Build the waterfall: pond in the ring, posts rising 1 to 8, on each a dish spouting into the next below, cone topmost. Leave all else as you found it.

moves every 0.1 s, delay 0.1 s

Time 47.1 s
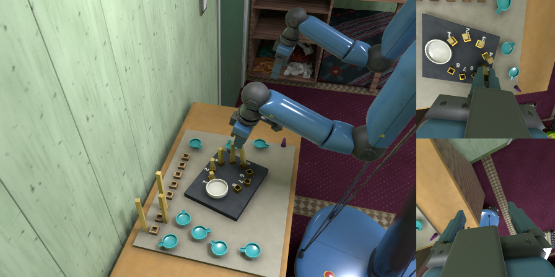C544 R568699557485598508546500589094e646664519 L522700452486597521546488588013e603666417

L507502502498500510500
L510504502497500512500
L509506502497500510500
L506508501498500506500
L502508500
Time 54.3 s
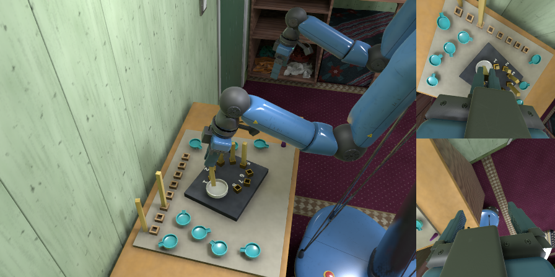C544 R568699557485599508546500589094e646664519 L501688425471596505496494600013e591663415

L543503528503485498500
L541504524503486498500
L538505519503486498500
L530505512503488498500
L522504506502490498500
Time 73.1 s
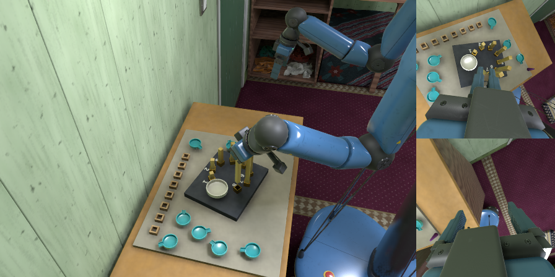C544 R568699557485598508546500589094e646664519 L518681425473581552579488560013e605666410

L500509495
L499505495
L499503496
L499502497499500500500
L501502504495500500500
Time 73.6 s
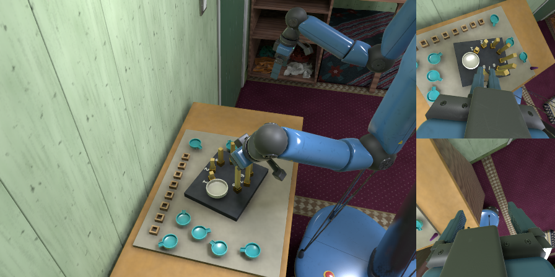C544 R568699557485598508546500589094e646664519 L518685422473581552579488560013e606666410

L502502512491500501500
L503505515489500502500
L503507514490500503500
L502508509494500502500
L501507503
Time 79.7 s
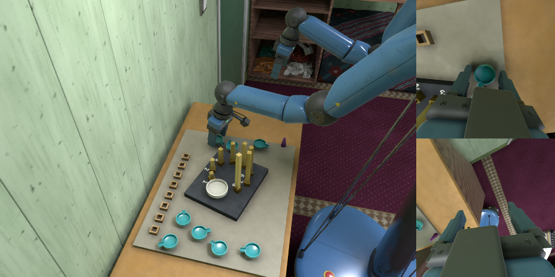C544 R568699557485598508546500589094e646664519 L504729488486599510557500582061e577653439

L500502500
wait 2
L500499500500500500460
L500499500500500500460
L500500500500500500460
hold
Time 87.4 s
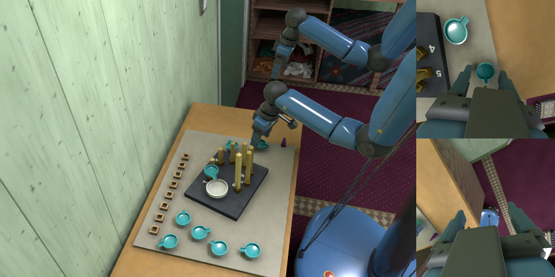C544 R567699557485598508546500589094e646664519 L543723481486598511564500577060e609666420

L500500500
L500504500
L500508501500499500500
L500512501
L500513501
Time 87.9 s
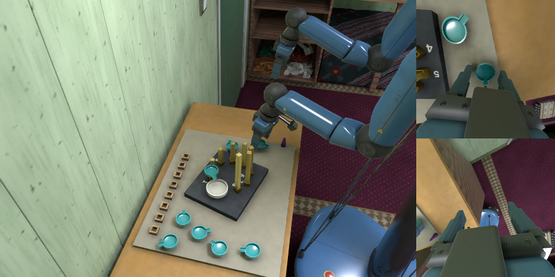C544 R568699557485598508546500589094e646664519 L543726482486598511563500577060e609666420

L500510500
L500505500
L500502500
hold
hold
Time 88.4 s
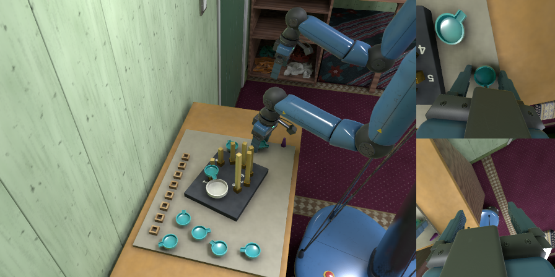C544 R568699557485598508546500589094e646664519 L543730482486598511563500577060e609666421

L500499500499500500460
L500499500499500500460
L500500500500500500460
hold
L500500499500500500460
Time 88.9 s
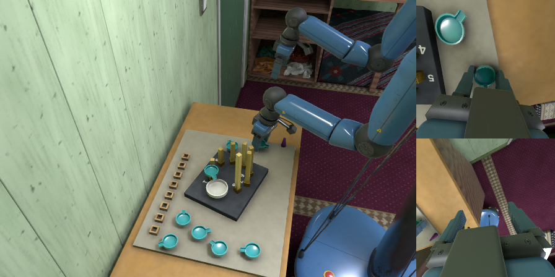C544 R568699557485598508546500589094e646664519 L543730482486598511563500577044e609666421

L500500499500500500490
L500499500500500500490
L500493500500500500490
L499486500
L496479500501505500500
L490473499503512500500
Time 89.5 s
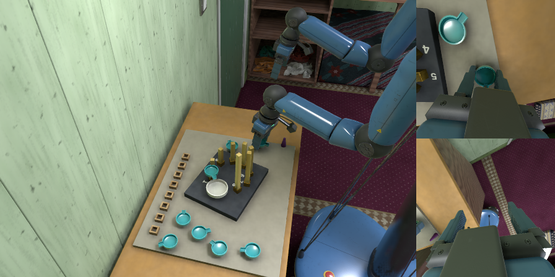C544 R568699557485598508546500589094e646664519 L543727481486598511563500577043e609666421

L482468498504516500500
L475466496503517501500
L468470494503518501500
L464475494504518500500
L461481492504518499500
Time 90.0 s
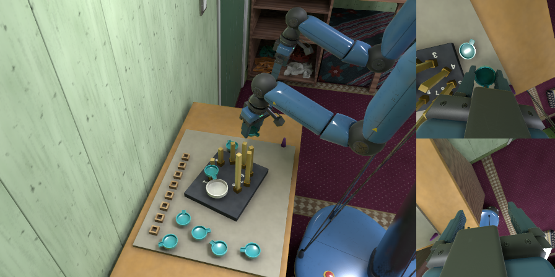C544 R568699557484598508546500589094e646664519 L532710479490597520583497556043e603665423

L460485490504518500500
L461488486503518500500
L462489482503518499500
L466489475504519499500
L472490469504519499500
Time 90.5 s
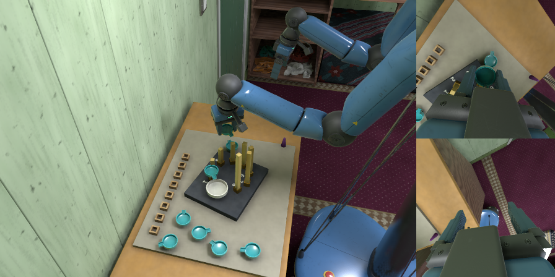C544 R568699557484598508546500589094e646664519 L511702472500596529597492524043e584660426

L478494464503518498500
L483497461503518498500
L487503463503518498500
L490509469502518498500
L494513480502517498500
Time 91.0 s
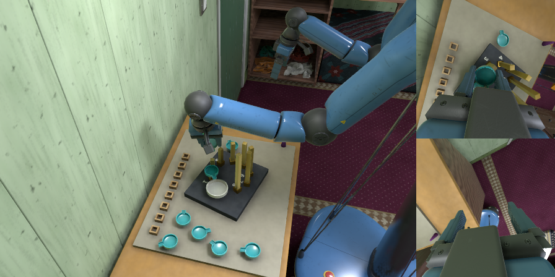C544 R568699557484598508546500589094e646664519 L500700453515593534599488489043e570653420

L497513490502514498500
L499507496501508499500
hold
hold
hold
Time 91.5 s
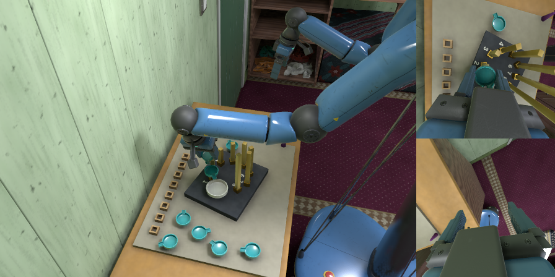C544 R567699557485599508546500589094e646664519 L498705447524591533594486469043e563649419

L500500500
L501504501
L502510503
L504512504
L505508504
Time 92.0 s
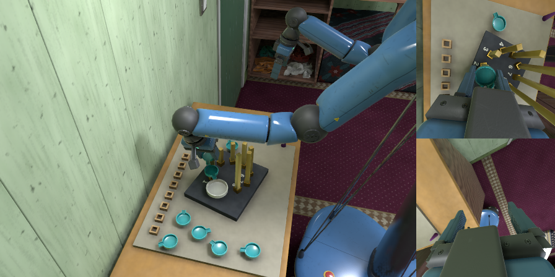C544 R568699557485598508546500589094e646664519 L498707447524591533594486469043e564649419

L505504504
L505502504
L504502503497500503500
L502503501493500508500
L501505500490500512500
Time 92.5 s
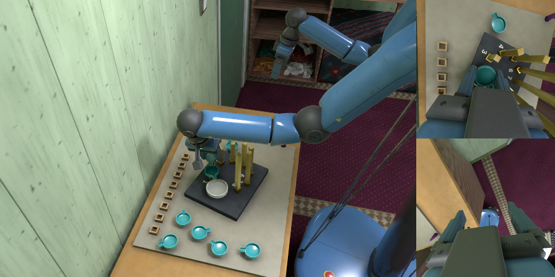C544 R568699557485598508546500589094e646664519 L501710449522592531594488469043e566651420

L500506500489500514500
L500505500492500511500
hold
hold
hold
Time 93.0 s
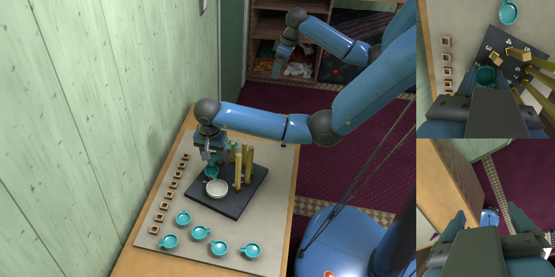C544 R568699557484598508546500589094e646664519 L501712449505599516595500470043e576656422

L500501499500500500510
hold
hold
hold
L500498500
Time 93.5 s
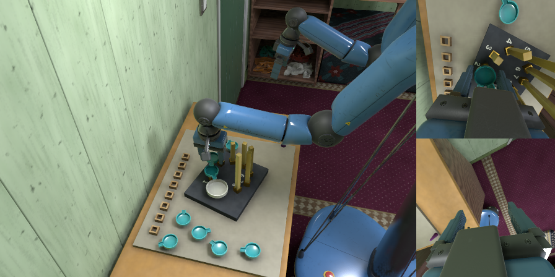C544 R568699557485598508546500589094e646664519 L501713449505599516595500470053e576657422

L500492500
L500485501500500500507
L502477503
L504472506499500500500
L511476516498500500500
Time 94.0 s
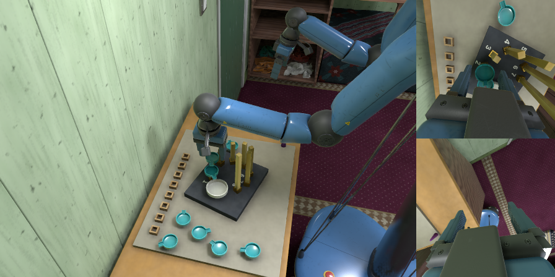C544 R568699557485598508546500589094e646664519 L501707450505599516595500470060e576656422

L517483527497500501500
L522493534496500501500
L524501538496500501500
L525507539497500501500
L523512536497500501500
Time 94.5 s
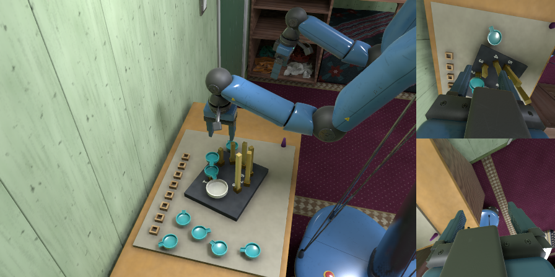C544 R568699557485598508546500589094e646664519 L510700465503599510595500470060e580658429

L518524528497500501500
L512535519497500501500
L507540510497500501500
L504538504497500501500
L501529501497500501500
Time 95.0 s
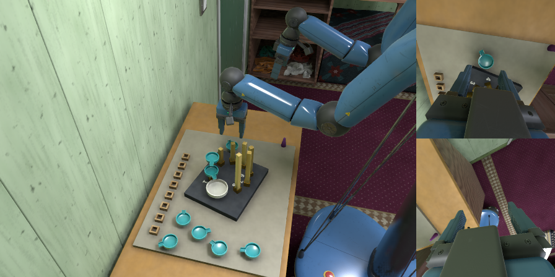C544 R568699557485598508546500589094e646664519 L518714479502600504595500470060e584658434

L500519500497500502500
L500510500
hold
hold
hold
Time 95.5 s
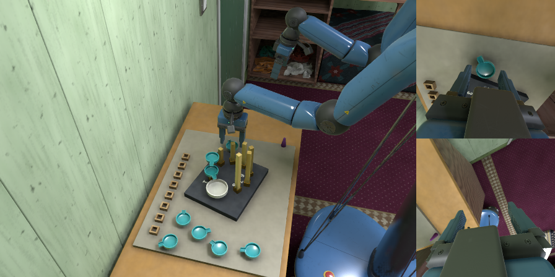C544 R568699557485598508546500589094e646664519 L518724479500600500596500470060e584658435

L500504499
L500508500500502500500
L500511500
L500511500
L500509500
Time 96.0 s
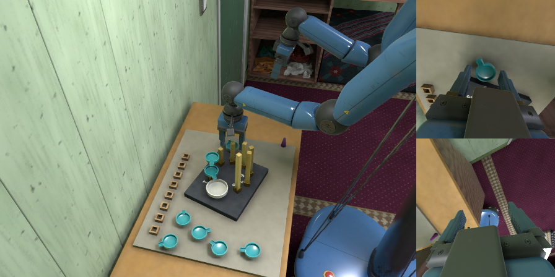C544 R568699557485598508546500589094e646664519 L518728479500600500595500469060e584658435

L500505500
L500502500
hold
hold
L500499500500500500460
L500499500500500500460
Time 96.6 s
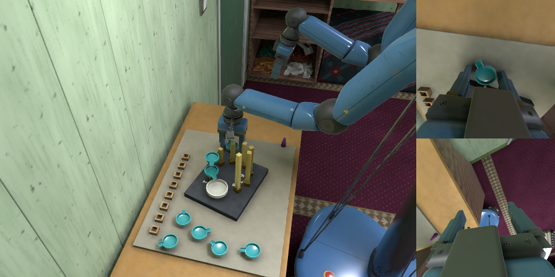C544 R568699557485598508546500589094e646664519 L518730479500600500595500469060e584658435

L500500500500500500460
L500500500500500500460
L500500500500500500490
L500500500500500500490
L501499500500500500490
L501494500
L500488500500499499500
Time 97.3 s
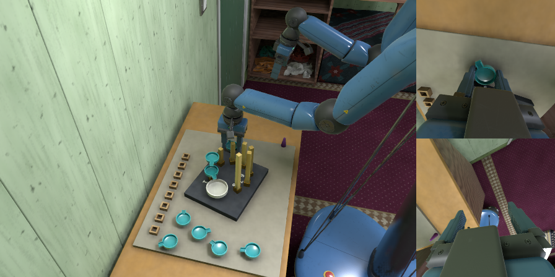C544 R568699557485598508546500589094e646664519 L518730479500600500595500469044e584658435

L499487499500494499500
L498488497500489499500
L497488496499485498500
L495487496499483498500
L494487496499482498500
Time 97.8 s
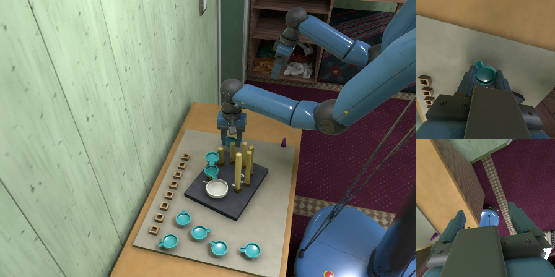C544 R568699557485598508546500589094e646664519 L517723478502600499599498483044e583657435

L493488495499482497500
L492488495499482497500
L491489495500482498500
L490490495500483498500
L490491495500483498500
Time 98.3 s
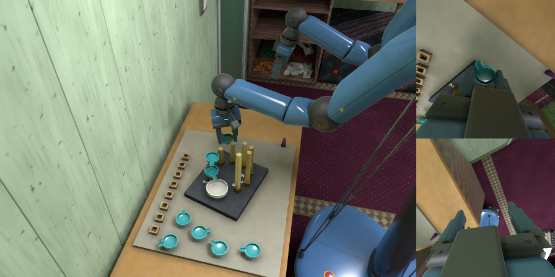C544 R568699557485598508546500589094e646664519 L513717475507600500598494518044e579655435

L489491495500482498500
L489492495500482498500
L489492495500482498500
L489491495501482498500
L489491494501482498500
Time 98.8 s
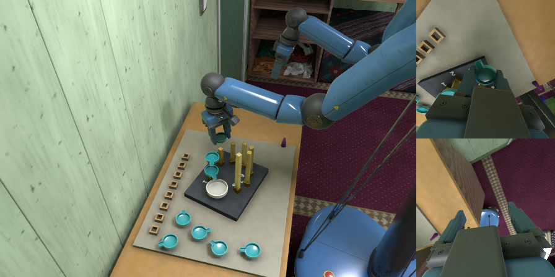C544 R568699557485598508546500589094e646664519 L507712472510599503586490549044e573652435

L490492493501482498500
L492491492501482498500
L494491490501483498500
L496491489501483498500
L498491489501482498500
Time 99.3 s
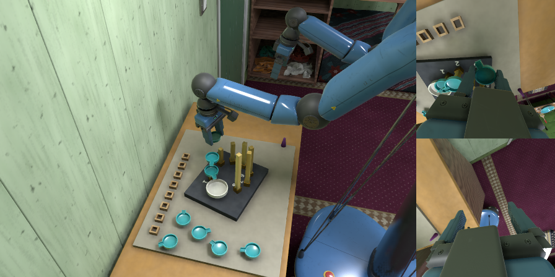C544 R568699557485598508546500589094e646664519 L502708468512599509564486575044e569651433

L501492489501482499500
L503492488502482499500
L504493488502482499500
L505493488502482499500
L506494489502482499500
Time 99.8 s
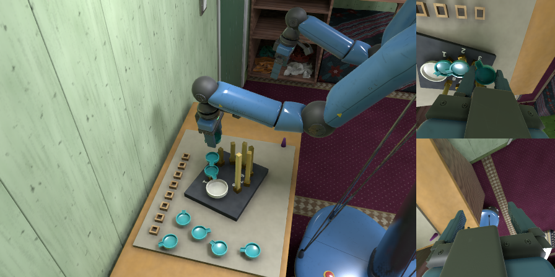C544 R568699557485598508546500589094e646664519 L503703462510598516535482592044e573654428

L506495488502482499500
L506495487502483499500
L506496488502483499500
L505498490502482499500
L503500491502482500500
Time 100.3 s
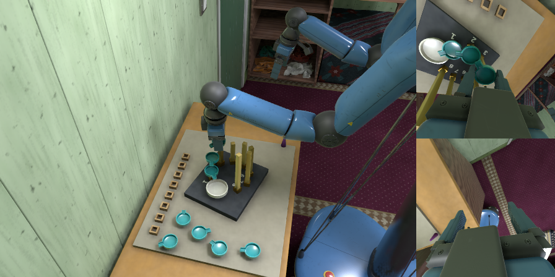C544 R568699557485598508546500589094e646664519 L506701455505597522502478597044e579658423

L502500494502484500500
L502501496502487500500
L500501498501492500500
hold
hold
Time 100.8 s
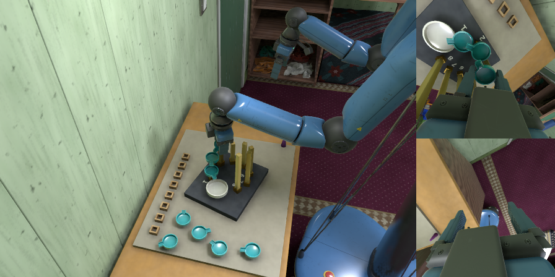C544 R568699557485598508546500589094e646664519 L508701452499597526476475594044e585661420

hold
L501506503500503501500
L501512505500504501500
L500510506
L500505506500501501500
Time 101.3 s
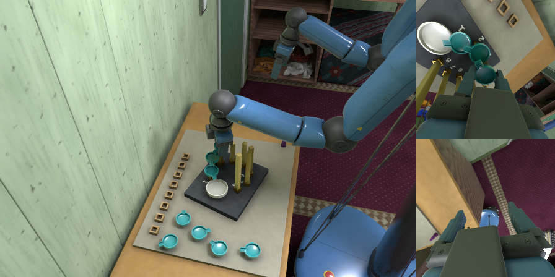C544 R568699557485598508546500589094e646664519 L508704454499597526479475594044e585661420

L500503506
L500503506499500500500
L500503504493500500500
L500503501486500500500
L500504500483500500500
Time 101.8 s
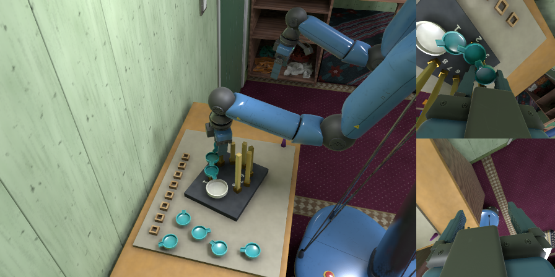C544 R568699557485598508546500589094e646664519 L507706456499598519480482596044e584660422

L500506499484500500500
L501504499490500500500
hold
hold
hold
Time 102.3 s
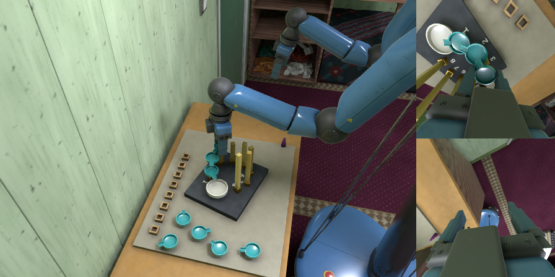C544 R568699557484598508546500589094e646664519 L507708456500600500480500598044e581658427

L500501500500500499510
hold
L499501500500500500500
L500501500
hold
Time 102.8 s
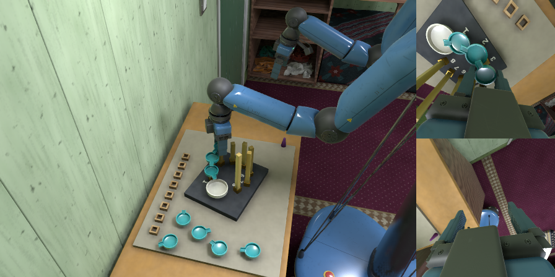C544 R568699557485598508546500589094e646664519 L507708456500600500480500598050e581658427

hold
L500495500
L500489500
L499483497500500501507
L496480493500501503500
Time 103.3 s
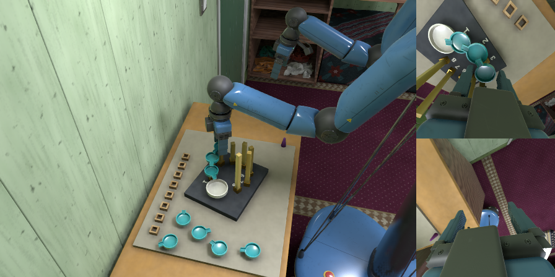C544 R568699557485598508546500589094e646664519 L507705456500600500480500598060e581658427

L490483482499501504500
L482492466499501505500
L477501456499502505500
L476507453499502505500
L476510453499502505500
